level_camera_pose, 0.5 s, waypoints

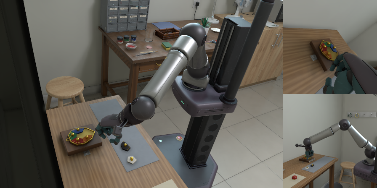R -51 674 636, -2 100 0, -87 -2 49, 9, tips 18 30 107, 18 64 108, 6 43 74, -10 40 66, -21 39 59. Camera 721, 6 57 82, 99 -11 0
R487669409498600500413498549009t500500500i500500500m500500500r500500500l500500500

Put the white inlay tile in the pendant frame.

R510674398500600500420500561009
